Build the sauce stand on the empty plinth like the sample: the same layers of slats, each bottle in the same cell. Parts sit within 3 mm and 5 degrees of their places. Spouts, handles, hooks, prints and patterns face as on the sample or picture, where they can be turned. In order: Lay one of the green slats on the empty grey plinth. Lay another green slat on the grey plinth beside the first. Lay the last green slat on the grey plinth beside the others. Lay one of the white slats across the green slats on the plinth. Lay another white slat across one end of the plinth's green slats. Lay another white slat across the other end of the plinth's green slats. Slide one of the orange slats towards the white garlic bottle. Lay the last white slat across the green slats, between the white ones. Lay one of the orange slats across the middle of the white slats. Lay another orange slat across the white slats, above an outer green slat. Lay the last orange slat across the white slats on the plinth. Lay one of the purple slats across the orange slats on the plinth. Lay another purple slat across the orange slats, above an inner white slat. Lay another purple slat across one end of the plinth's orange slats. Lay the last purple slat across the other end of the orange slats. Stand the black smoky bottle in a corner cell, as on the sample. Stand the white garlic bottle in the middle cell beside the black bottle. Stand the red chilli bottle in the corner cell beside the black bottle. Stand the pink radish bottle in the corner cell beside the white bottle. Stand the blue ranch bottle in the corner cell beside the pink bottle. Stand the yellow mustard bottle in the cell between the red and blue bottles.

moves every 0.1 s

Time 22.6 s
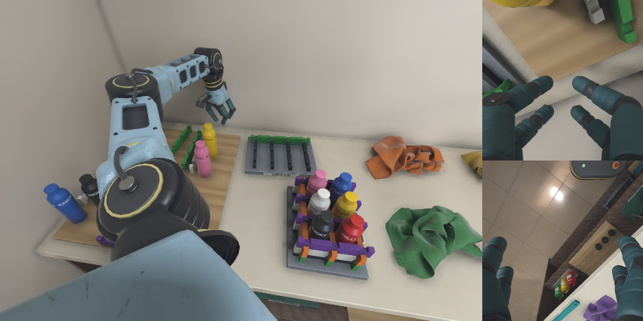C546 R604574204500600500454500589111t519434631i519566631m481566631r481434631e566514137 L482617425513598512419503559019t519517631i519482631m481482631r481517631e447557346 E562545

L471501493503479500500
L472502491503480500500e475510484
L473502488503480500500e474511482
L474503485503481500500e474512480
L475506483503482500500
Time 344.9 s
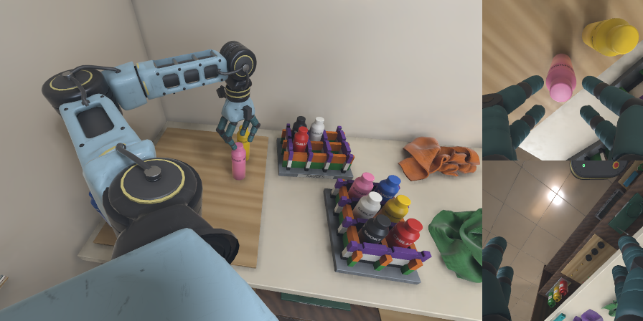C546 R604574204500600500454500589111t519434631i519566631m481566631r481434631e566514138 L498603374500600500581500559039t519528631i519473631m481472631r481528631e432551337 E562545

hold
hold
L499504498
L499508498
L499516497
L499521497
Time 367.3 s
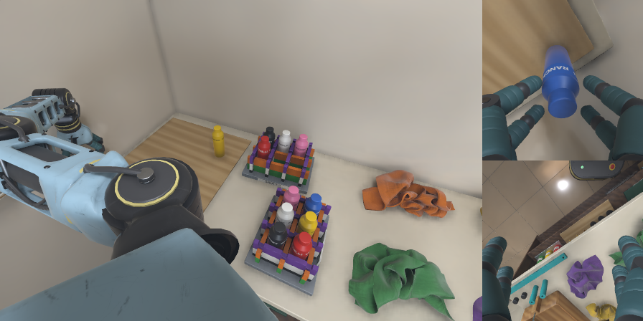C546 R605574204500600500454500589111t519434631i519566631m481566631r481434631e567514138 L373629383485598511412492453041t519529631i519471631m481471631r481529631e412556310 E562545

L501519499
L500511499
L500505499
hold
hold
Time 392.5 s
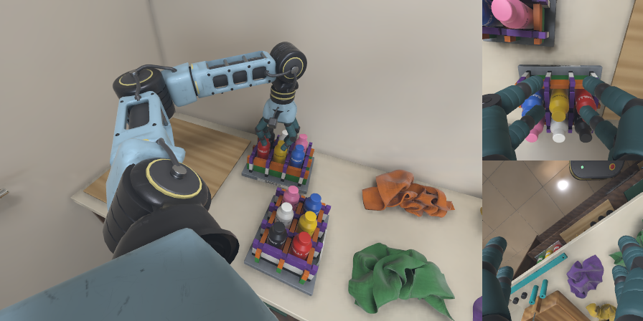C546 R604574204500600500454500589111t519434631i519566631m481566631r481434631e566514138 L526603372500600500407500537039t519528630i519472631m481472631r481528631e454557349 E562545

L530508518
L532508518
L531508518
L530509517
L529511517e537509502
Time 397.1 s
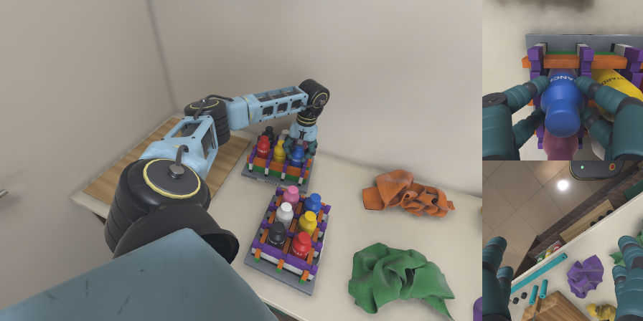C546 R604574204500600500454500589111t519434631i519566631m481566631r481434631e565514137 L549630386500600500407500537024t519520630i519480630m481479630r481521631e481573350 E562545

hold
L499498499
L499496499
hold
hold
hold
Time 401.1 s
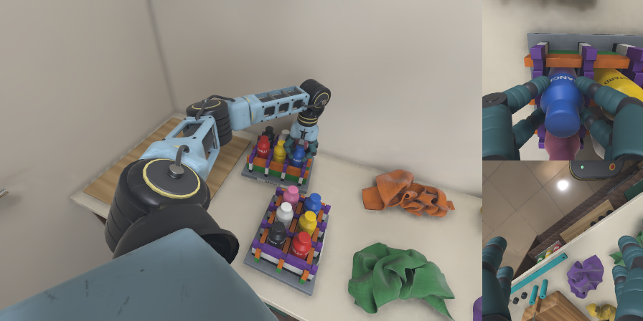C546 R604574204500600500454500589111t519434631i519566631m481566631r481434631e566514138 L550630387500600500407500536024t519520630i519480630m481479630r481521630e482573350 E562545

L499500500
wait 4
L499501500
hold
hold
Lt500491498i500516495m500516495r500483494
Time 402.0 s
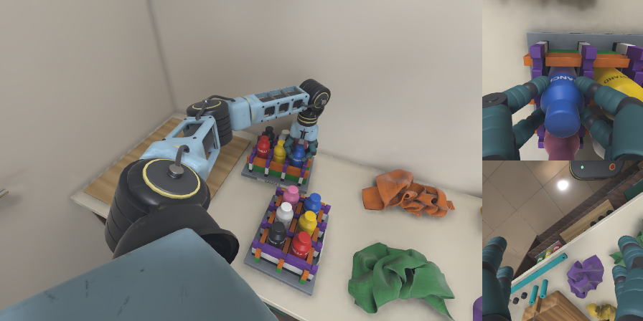C546 R604574204500600500454500589111t519434631i519566631m481566631r481434631e566514138 L550631387500600500407500536025t519520630i519479630m481478630r481521631e483573350 E562545

Lt500497499i500505498m500505498r500494498
Lt500501500i500499500m500499500r500501500
Lt500503500i500497500m500497500r500503500
Lt500504500i500496500m500496500r500504500
hold
Lt500502500
Lr500502500
L499498499t500501500r500501500
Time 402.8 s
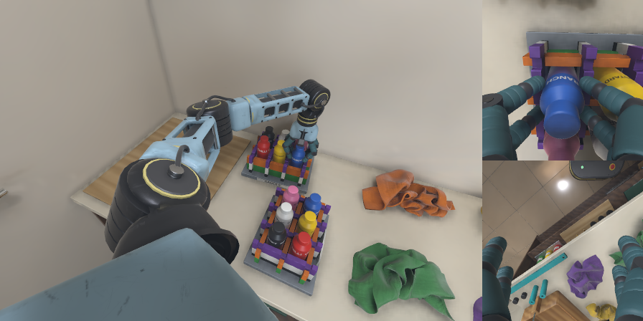C546 R604574204500600500454500589111t519434631i519566631m481566631r481434631e565514137 L550631387500600500407500536034t519525630i519474631m481474630r481526631e483573350 E562545

L499493499
L500485499
L500473499t500501500i500499500r500501500
L500464499m500499500
L499459499t500502501
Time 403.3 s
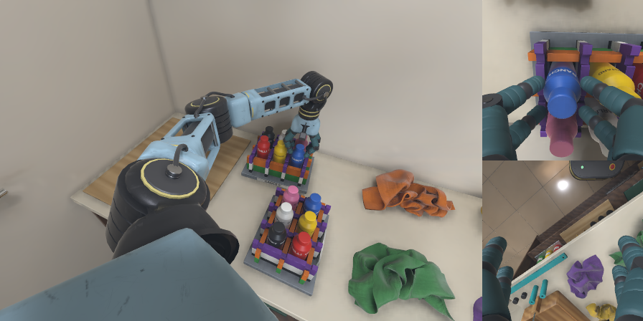C546 R604574204500600500454500589111t519434631i519566631m481566631r481434631e565514137 L550624387500600500407500536036t519526630i519474631m481474630r481527631e482571351 E562545

L498457497i500499501m500499501
L495458493
L490463487
L485473480
L482482475
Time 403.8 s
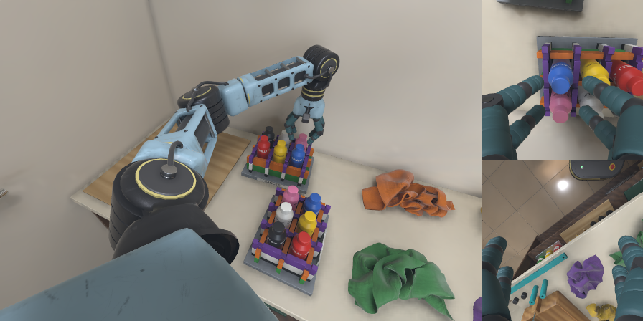C546 R604574204500600500454500589111t519434631i519566631m481566631r481434631e565514137 L547607384500600500407500536038t519528631i519473631m481473631r481527631e479566352 E562545

L480489471
L478492469
L477493468
L478493469
L481494474
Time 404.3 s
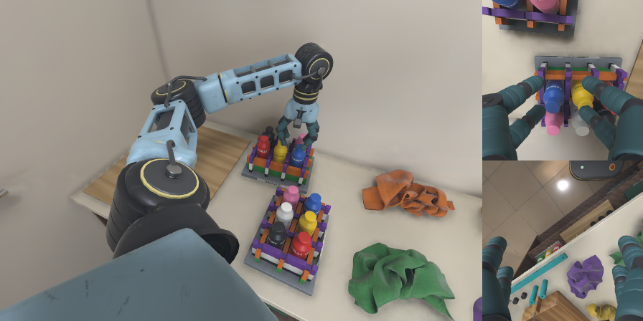C546 R604574204500600500454500589111t519434631i519566631m481566631r481434631e566514138 L539603372500600501407500536038t519528631i519473631m481473631r481527631e466563352 E562545

L486495480
L492498488
L496499494
hold
hold
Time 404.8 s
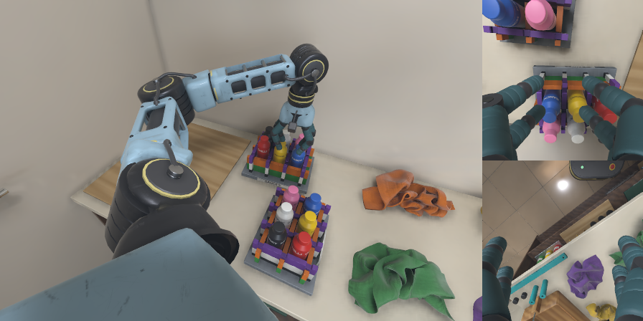C546 R604574204500600500454500589111t519434631i519566631m481566631r481434631e566514138 L535602367500600500407500536038t519528631i519473631m481473631r481527631e462561351 E562545

hold
hold
hold
hold
hold
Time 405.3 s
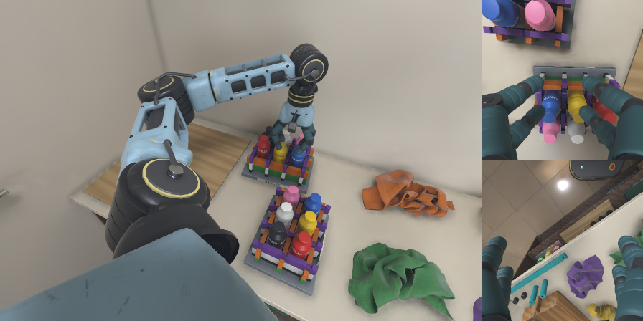C546 R604574204500600500454500589111t519434631i519566631m481566631r481434631e566514138 L535602367500600500407500536038t519528631i519473631m481473631r481527631e462561351 E562545

hold
hold
hold
hold
hold
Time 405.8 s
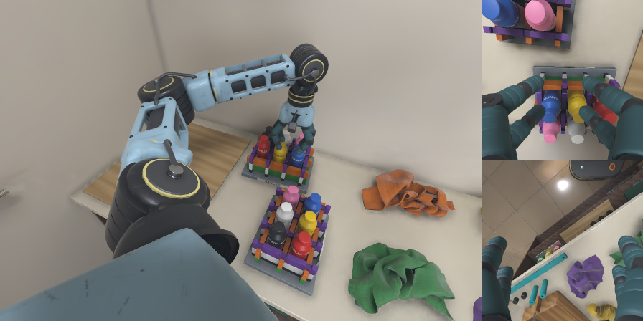C546 R604574204500600500454500589111t519434631i519566631m481566631r481434631e566514138 L535602367500600500407500536038t519528631i519473631m481473631r481527631e462561351 E562545

done
